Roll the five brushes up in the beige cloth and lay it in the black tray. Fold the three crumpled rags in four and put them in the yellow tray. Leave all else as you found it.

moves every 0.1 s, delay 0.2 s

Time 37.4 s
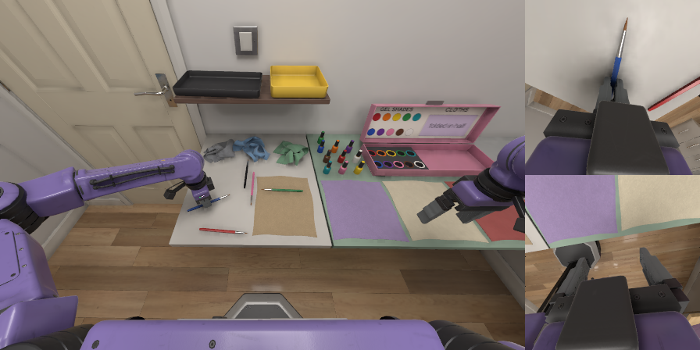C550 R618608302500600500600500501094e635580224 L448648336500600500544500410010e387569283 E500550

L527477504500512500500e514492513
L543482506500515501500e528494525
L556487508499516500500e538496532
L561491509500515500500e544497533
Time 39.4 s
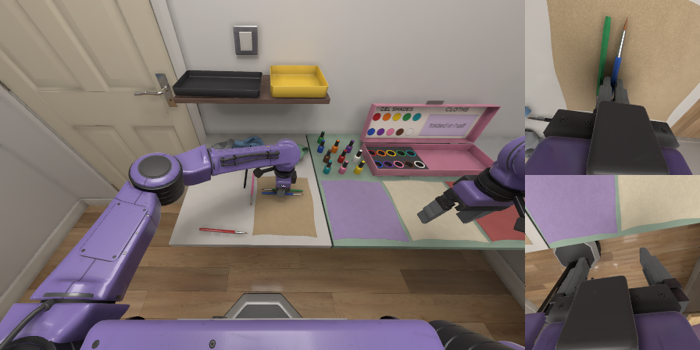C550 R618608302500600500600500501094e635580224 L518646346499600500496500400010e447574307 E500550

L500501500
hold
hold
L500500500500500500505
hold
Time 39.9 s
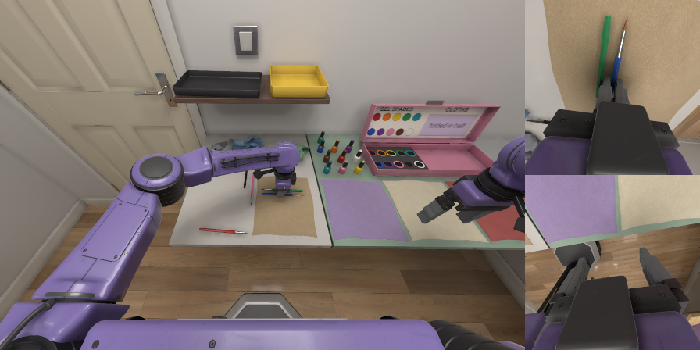C550 R618608302500600500600500501094e635580224 L518648346499600500496500400010e447575307 E500550

hold
hold
hold
hold
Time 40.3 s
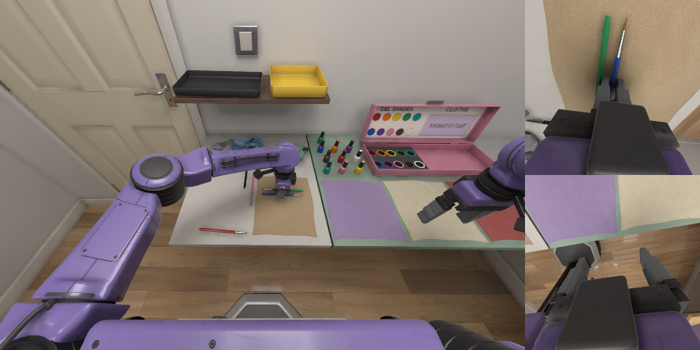C550 R618608302500600500600500501094e635580224 L518648346499600500496500400015e447575307 E500550

hold
L500496500
L500492500
L500487500500499500500
L499485500500496500500
L498488501500490500500
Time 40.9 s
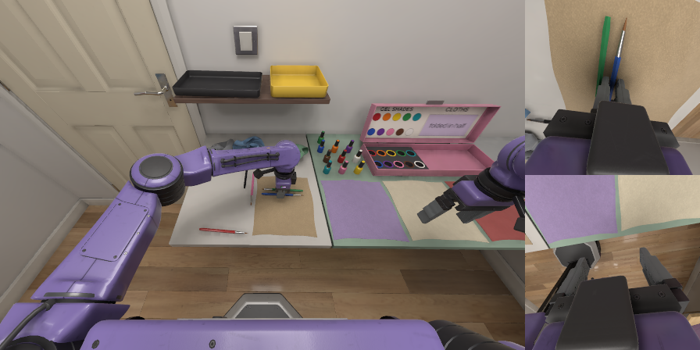C550 R618608302500600500600500500094e635580224 L518647346499600500496500400015e447574307 E500550

L496492501500483500500
L493496502500479500500e494495500
L491497504500477500500
L488498505500477500500
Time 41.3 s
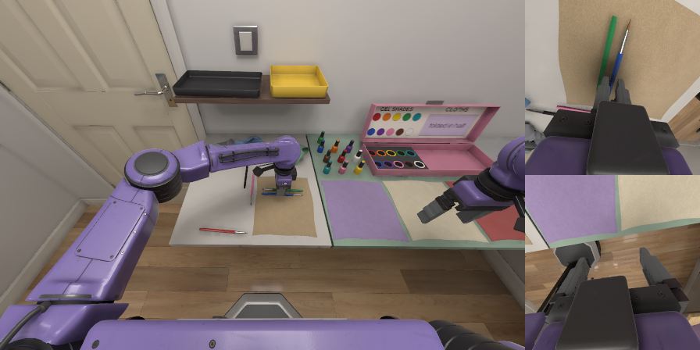C550 R618608302500600500600500501094e635580224 L518643347499600500506500400015e446571307 E500550

L485499506500477500500
L483499506500477500500
L482498507500477500503
L481498507500477500500e487496500
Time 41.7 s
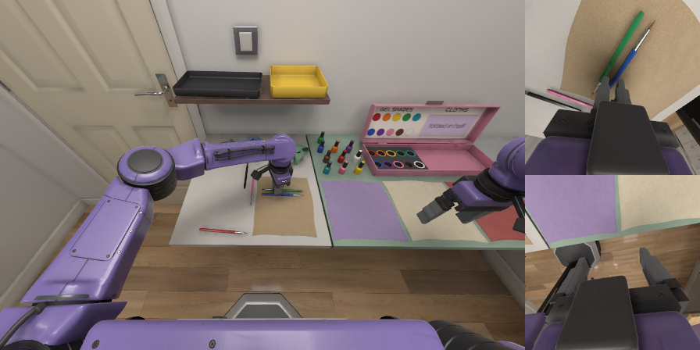C550 R618608302500600500600500500094e635580224 L514642348499600500533500406015e444569307 E500550

L480498508500477500500
L479499509500477500500
L478499509500477500500
L478499508500477500500
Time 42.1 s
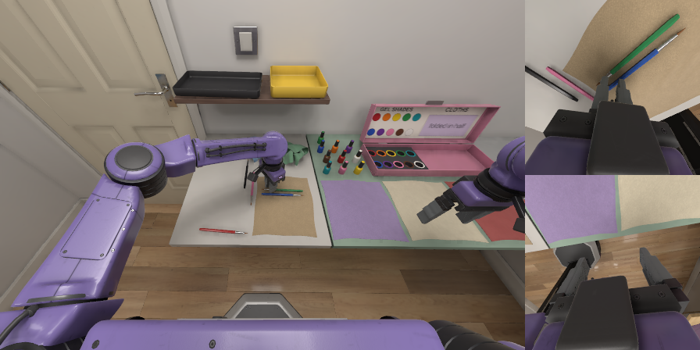C550 R618608302500600500600500500094e635580224 L508641350499600500558501418018e439567307 E500550

L479499508500477500500
L480499508500476500500
L481499508500477500500e488497498
L482499507500477500500
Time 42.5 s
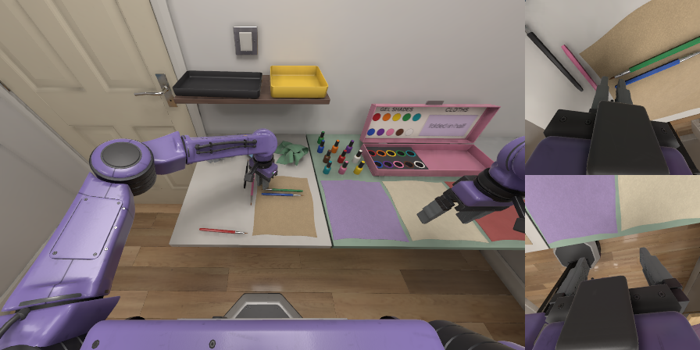C550 R618608302500600500600500500094e635580224 L500641353500600500578501438018e435564306 E500550

L483499507500477500500
L485500505500477500500
L487500505500477500500
L491500503500477500500
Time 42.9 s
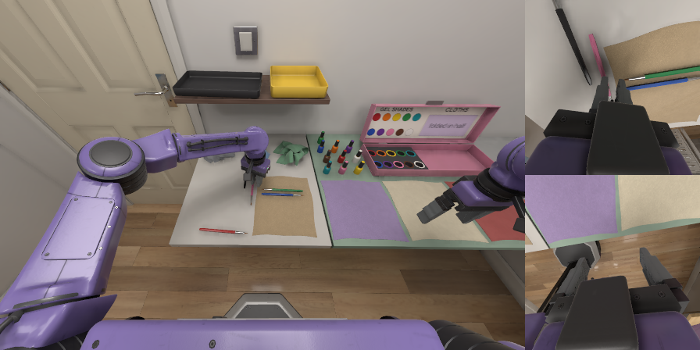C550 R618608302500600500600500501094e635580224 L494641356500600500592500462018e431562305 E500550

L493500503500478500500
L496504501500483500500e500499500
L498509501500489500500e500505501
L499514500
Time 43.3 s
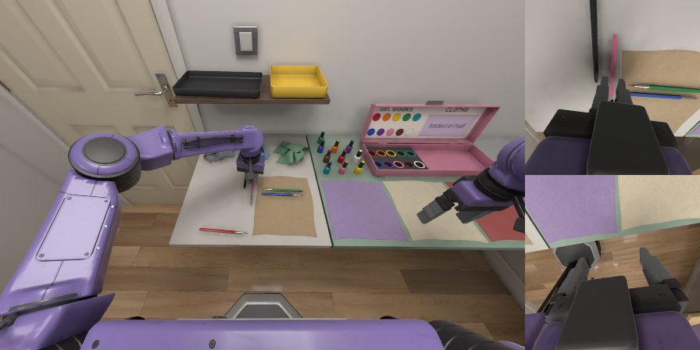C550 R618608302500600500600500501094e635580224 L490641357500600500599500489018e430560305 E500550

L500517500
L500516500
L500512500
L500507500
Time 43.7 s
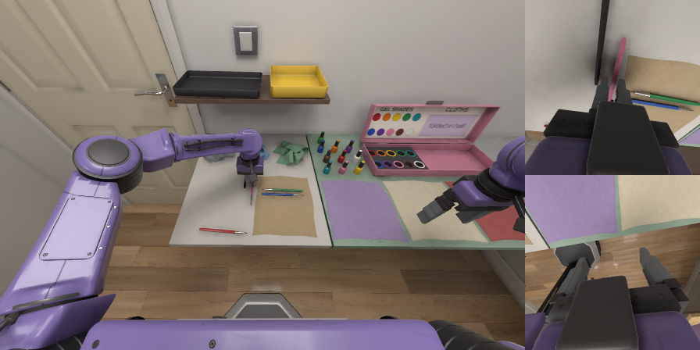C550 R618608302500600500600500501094e635580224 L490645357499600500600501498018e431562305 E500550

hold
L500501500
hold
hold
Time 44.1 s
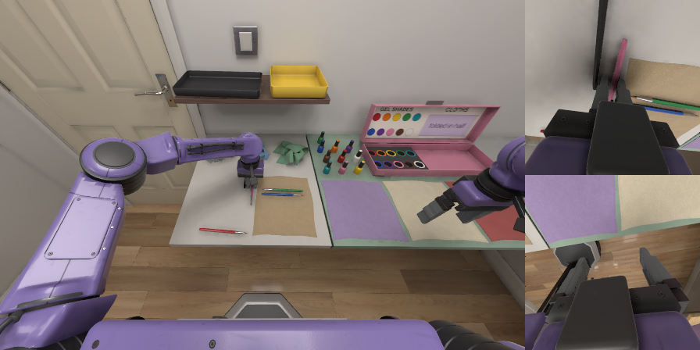C550 R618608302500600500600500501094e635580224 L490648357500600500600500498018e431563306 E500550

L500500500500500500494
hold
L500500500500500500495
hold
L500500500500500500497
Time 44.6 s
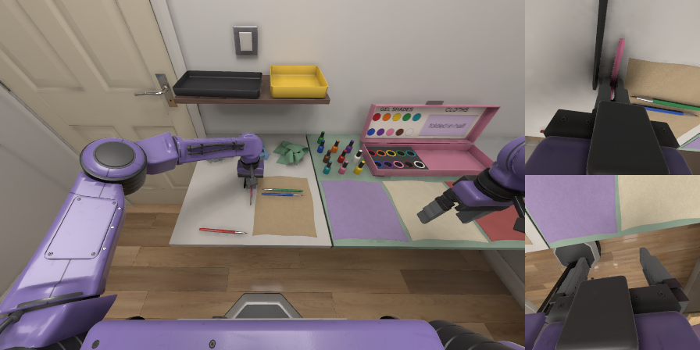C550 R618608302500600500600500501094e635580224 L490648358500600500600500498010e431563306 E500550

hold
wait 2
L499494500
L499488500
L500481500500504500500
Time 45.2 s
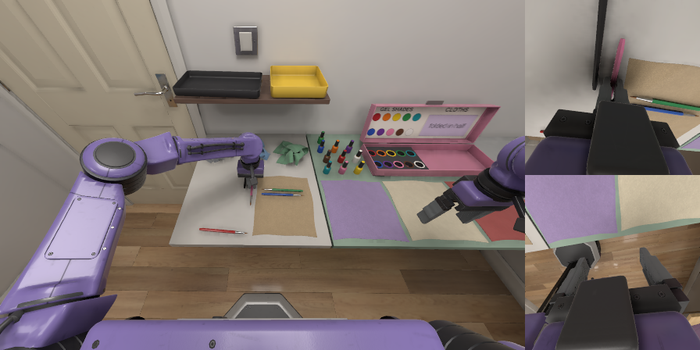C550 R618608302500600500600500501094e635580224 L490648358500600500600500498010e431563306 E500550

L500480499500508500500
L502482499500514500500e496497499
L503487499500519500500
L505491499499523500500
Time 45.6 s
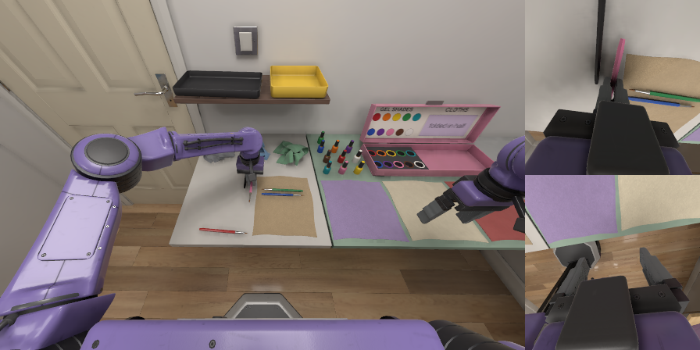C550 R618608302500600500600500501094e635580224 L490642357500600500600500490010e430560305 E500550

L507493498499524500500
L509493498500524500500
L511494497500523500500
L512494497500523500500e504505501
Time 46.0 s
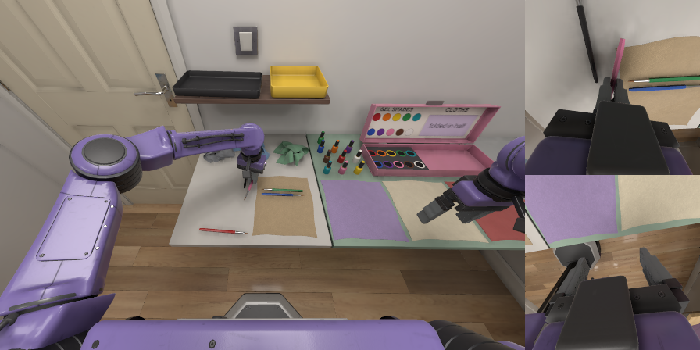C550 R618608302500600500600500501094e635580224 L492639357500600500594500467010e430561305 E500550

L513496496500523500500e505507502
L514496496500524500500
L515497496500524500500
L516497496500524500500
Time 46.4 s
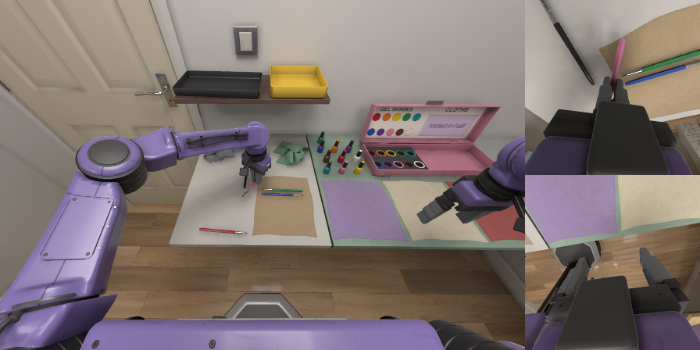C550 R618608302500600500600500501094e635580224 L496637356500600500581500442010e432562305 E500550

L517498495500523500500
L517498495500523499500
L518499495500523499500e510509502
L519500495500523499500
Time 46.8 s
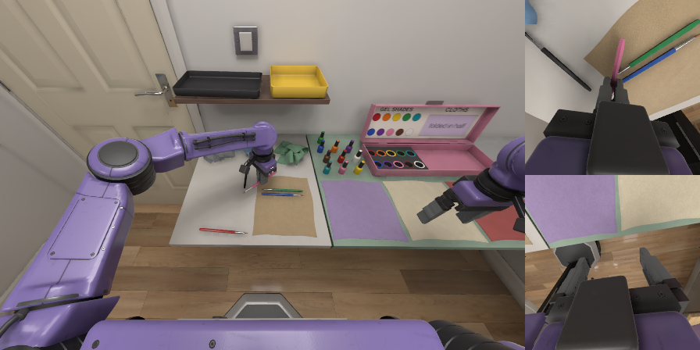C550 R618608302500600500600500501094e635580224 L502636354500600500561500421010e435564306 E500550

L523501494500524500500
L528504492501524500500
L533506491501524500500
L534509491500523500500
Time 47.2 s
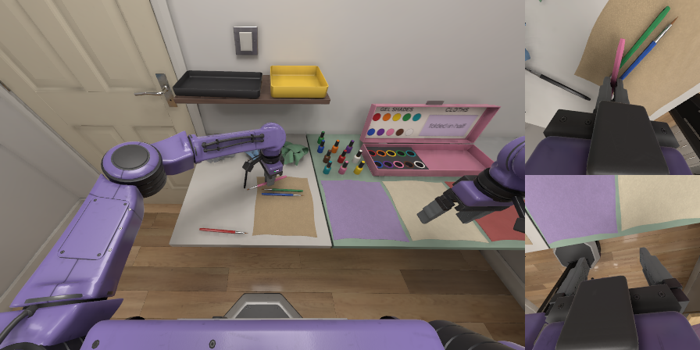C550 R618608302500600500600500500094e635580224 L509636353500600500537500407010e439566306 E500550

L532511491500523500500e528516499
L525512494500521500500
L516512496501518499500
L508512498501511499500
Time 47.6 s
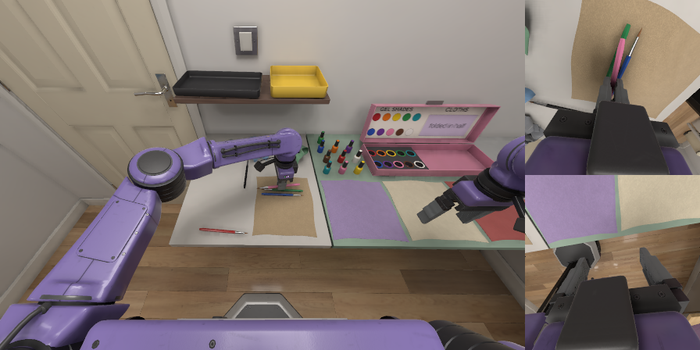C550 R618608302500600500600500501094e635580224 L520639350500600500509500400010e449570306 E500550

L503513499
L500512499
L500509500
L500506500500500500500
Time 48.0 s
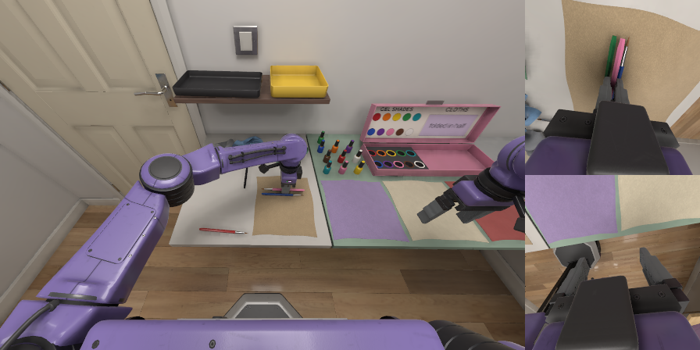C550 R618608302500600500600500501094e635580224 L523644349500600500496500400010e452574306 E500550

hold
hold
hold
L499499500500500500504
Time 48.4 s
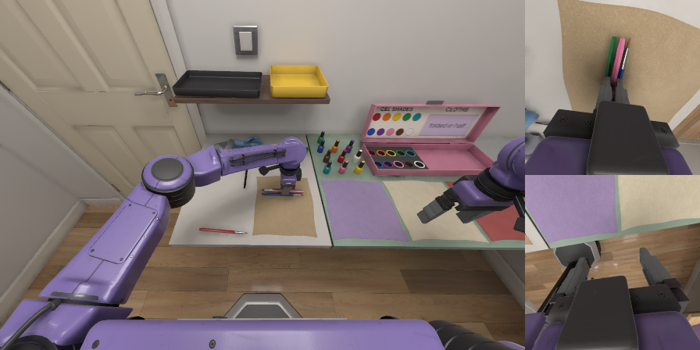C550 R618608302500600500600500501094e635580224 L523646349500600500496500400010e453575306 E500550

hold
hold
L500500500
hold
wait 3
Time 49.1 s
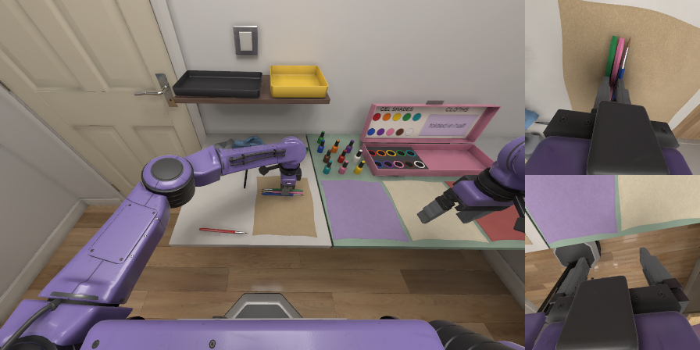C550 R618608302500600500600500501094e635580224 L523646349500600500496500400014e452575306 E500550

L500496500
L500492500
L500487500500499500500
L499485500500497500500
L497488501500490500500e497496501
L495494503500484500503e497498501
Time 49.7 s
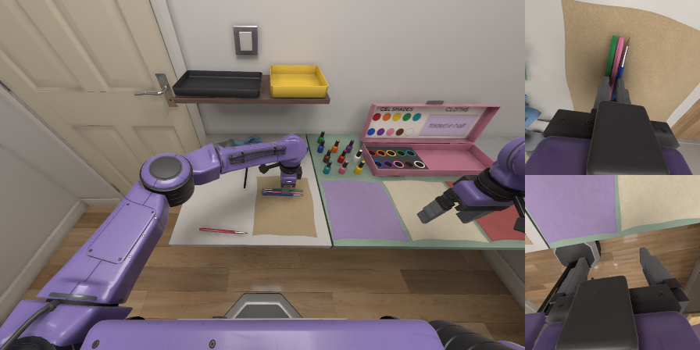C550 R618608302500600500600500501094e635580224 L523643349500600500497500400014e452574306 E500550

L491499505499479500500
L487500508499477500500
L483499510500477500500
L480500511500477500500
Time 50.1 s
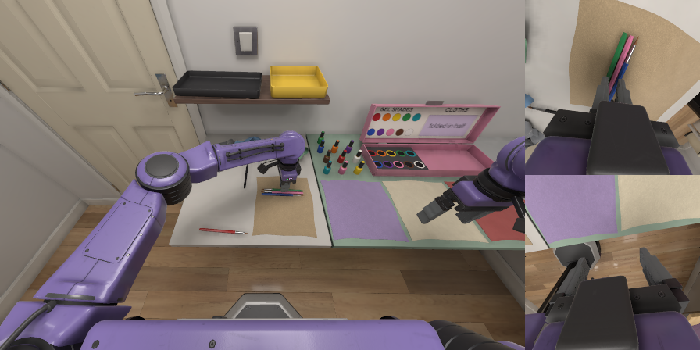C550 R618608302500600500600500500094e635580224 L521641350500600500516500401017e451572306 E500550

L477500513500477500500
L474500515500477500503
L472500517500477500500e484498501
L471499518500477500500e484499501
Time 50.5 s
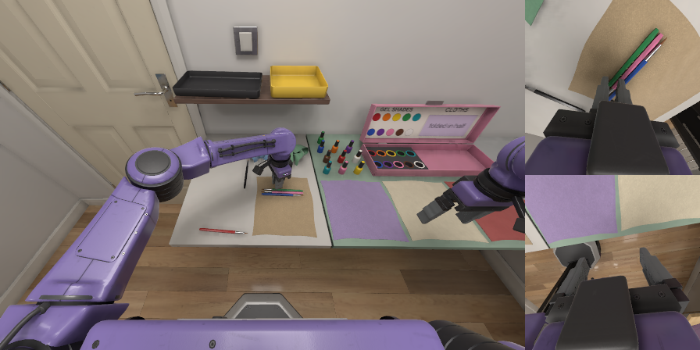C550 R618608302500600500600500500094e635580224 L513641355500600500545500411018e446569307 E500550

L470500518500477500500
L469500518500477500500
L469500518500477500500
L470499518500477500500
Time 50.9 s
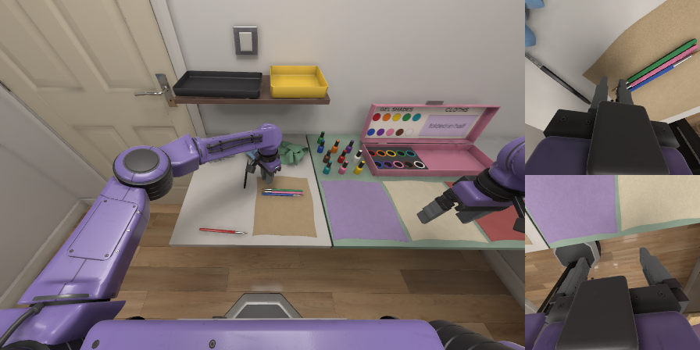C550 R618608302500600500600500500094e635580224 L504641360500600500566500425020e442569307 E500550

L471500517500476500500
L472500517500477500503
L474500515500477500500e492502501
L476500514500477500500
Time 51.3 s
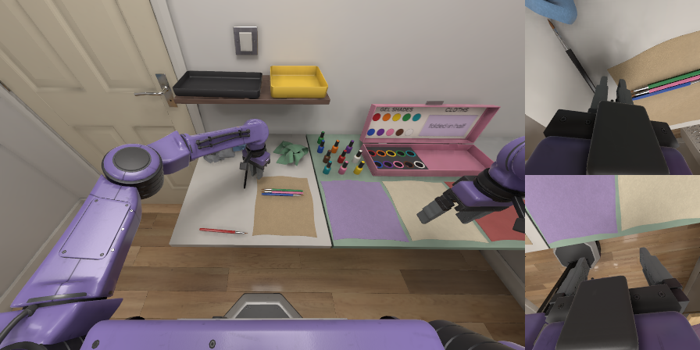C550 R618608302500600500600500500094e635580224 L494641366500600500584500446020e438568307 E500550

L479500512500477501500
L482500510500477500500
L487499508500477500500
L491500506500478500500
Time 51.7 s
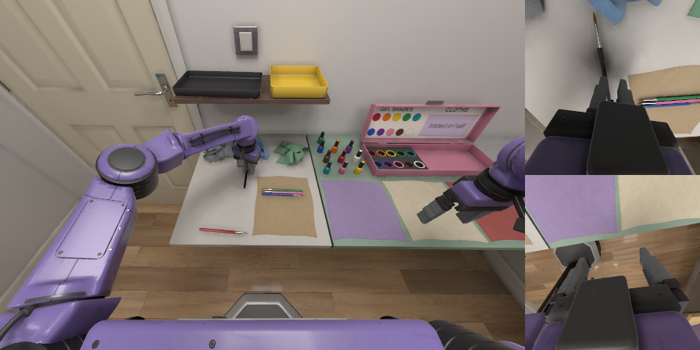C550 R618608302500600500600500501094e635580224 L486641371500600500596500471023e435568307 E500550

L495504503500483500500
L498509501500489500500
L499515500
L499517500
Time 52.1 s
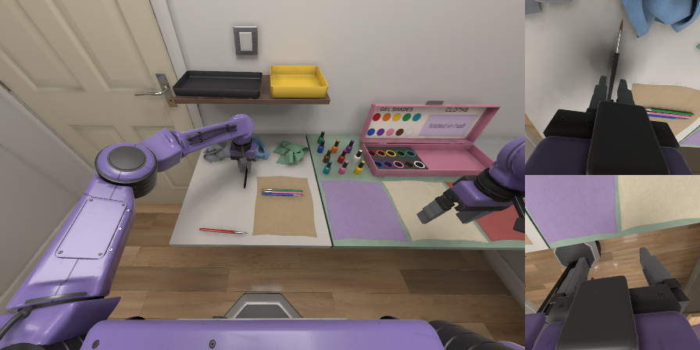C550 R618608302500600500600500500094e635580224 L483641373500600500600500495023e435567306 E500550

L499516500e501512502
L500513500
hold
L500503500
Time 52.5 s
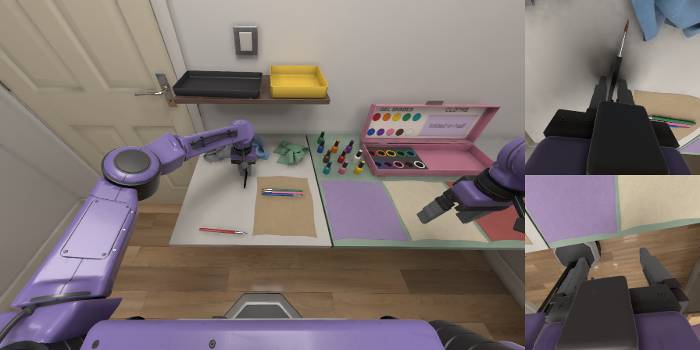C550 R618608302500600500600500501094e635580224 L482647373500600500600500498023e435569307 E500550

hold
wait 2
L500500500500500500494
hold
L500500500500500500494
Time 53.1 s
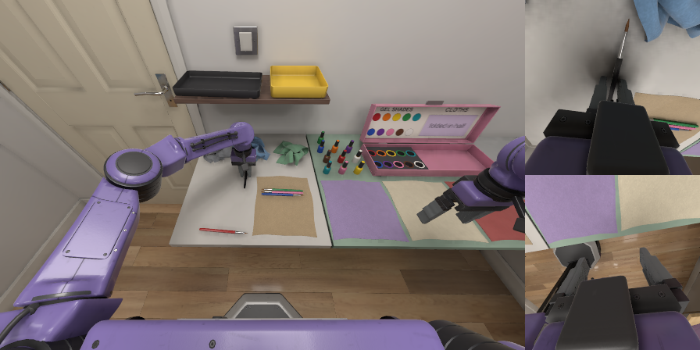C550 R618608302500600500600500501094e635580224 L483648373500600500600500498023e435571307 E500550

hold
L500500500500500500497
hold
hold
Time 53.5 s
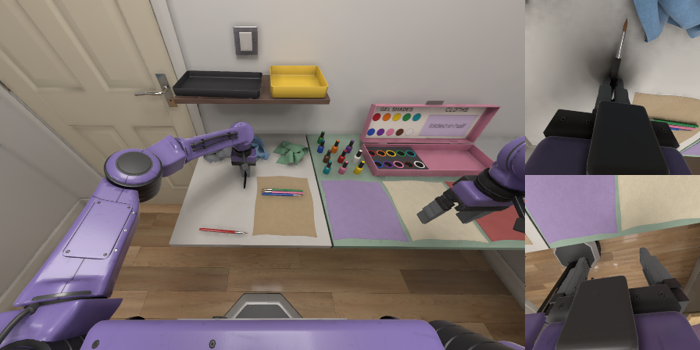C550 R618608302500600500600500501094e635580224 L483648373500600500600500498011e435571307 E500550

hold
L500500500500500500497
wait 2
L499494500
L499488500500501500500
L500481500500504500500
L501479499500508500500
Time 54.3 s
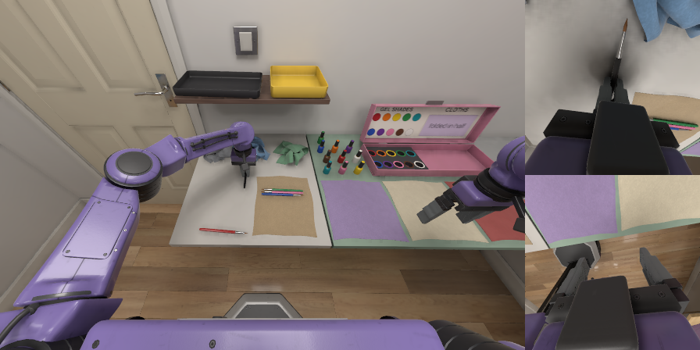C550 R618608302500600500600500501094e635580224 L482647373500600500600500498010e435571307 E500550

L502482498500514500500
L503487498500519500500
L506490497500522500500
L508492495499524500500
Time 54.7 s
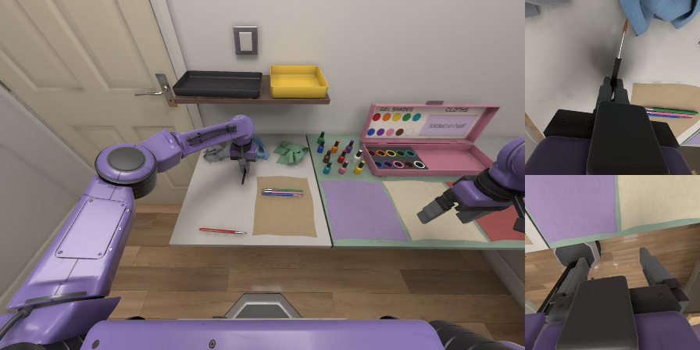C550 R618608302500600500600500501094e635580224 L483641373500600500599500487010e434568307 E500550

L510493493499524500500e499502499
L511495492500524500500
L512495492500523500500
L514496491500523500500
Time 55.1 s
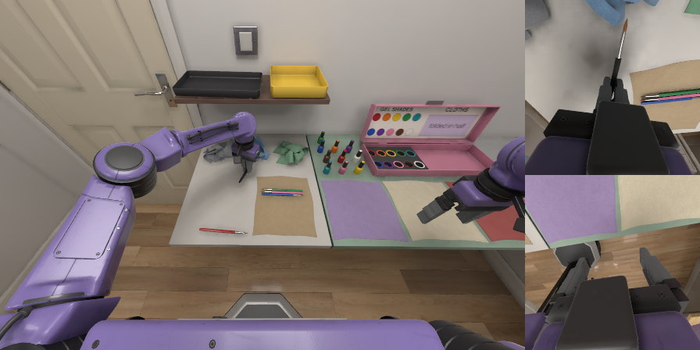C550 R618608302500600500600500501094e635580224 L486638371500600500591499459010e435567306 E500550

L515496490500523500500
L517497489500524500500
L517497489500524500500
L518497488500523500500e505503501
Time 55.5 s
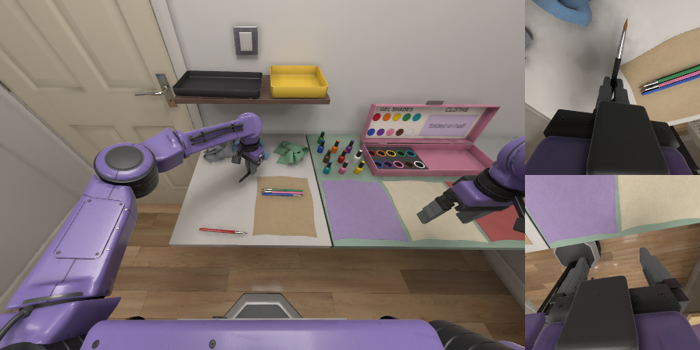C550 R618608302500600500600500501094e635580224 L491637367500600500574500433010e435567306 E500550

L518498488500523500500e505505501
L519499488500523500500
L521501487500524500500
L525501484500524500500
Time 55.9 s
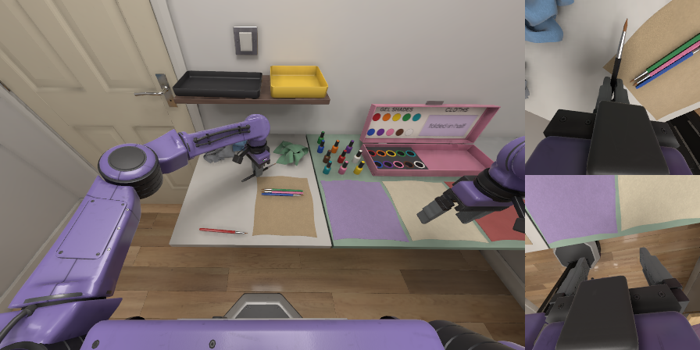C550 R618608302500600500600500500094e635580224 L497636364500600500555500417010e437568307 E500550

L530504480500523500500
L534506477500523500500
L536509476500523500500e519508500
L535510478500523500500e519510499
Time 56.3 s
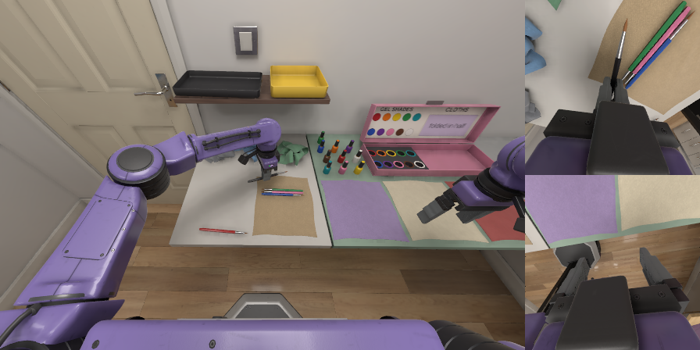C550 R618608302500600500600500501094e635580224 L506637358500600500530500405010e440568307 E500550

L527511483500521499500e515512500
L517512489500518499500e510511500
L508513494500512499500e504509500
L503513497e502507500
